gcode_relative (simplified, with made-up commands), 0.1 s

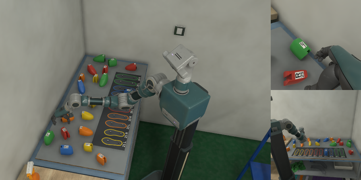R 514 -545 127, 1 1 -100, 84 -55 0, 75, tips 15 1 124, 23 91 125, 6 92 126, -10 40 66, -22 39 59. Base. Camera 876 605 1519, -47 -56 -68, -80 60 7

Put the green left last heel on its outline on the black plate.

G91 G1 X22.7 Y1.6 Z-1.1 A-0.1 B0.1 C-3.3 S74.8
